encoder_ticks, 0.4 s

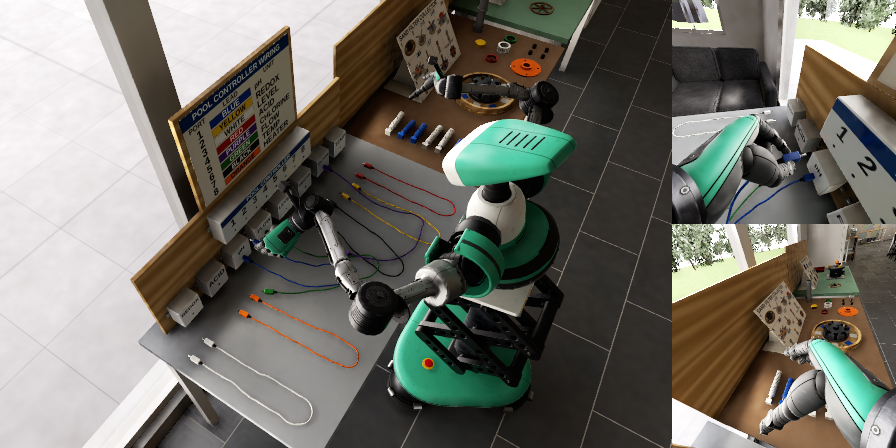R joints 149 86 -111 133 -128 103 -42, 494 -398 265, 71 1 -71, 1 -100 0, 96, tips 15 -12 123, 21 106 124, 4 106 125, -13 107 122, -28 104 102. L joints 144 65 -124 111 -126 90 -32, 599 394 202, 65 2 -76, 4 -100 1, 2, tips 15 -34 124, 17 -57 126, 7 -45 63, -10 -42 56, -22 -42 51. Torso joints 160. Base. Camera -15 975 1353, 32 -52 -79, -85 -53 0
3744,3032,785,3556,588,3217,1574,96,15,-12,123,21,106,124,4,106,125,-13,107,122,-28,104,102,3681,2792,639,3312,611,3071,1686,2,15,-34,124,17,-57,126,7,-45,63,-10,-42,56,-22,-42,51,160,0,0,2048

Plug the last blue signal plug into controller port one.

3745,3031,785,3556,589,3219,1574,96,15,-12,123,21,106,124,4,106,125,-13,107,122,-28,104,102,3644,2744,656,3237,615,3038,1678,0,17,-49,120,19,-42,120,7,-45,62,-11,-42,56,-22,-42,51,159,0,0,2048
